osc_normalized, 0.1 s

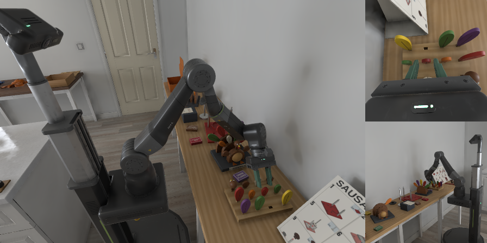R 589 -175 92, 0 -59 -81, -100 0 0, 39. Base. Camera 186 -610 744, 13 84 -53, 98 -19 -5

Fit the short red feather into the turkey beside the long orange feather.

[-0.005, -0.019, -0.043, 0.000, 0.000, 0.000, 0.30, 0.000, 0.000, 0.000]
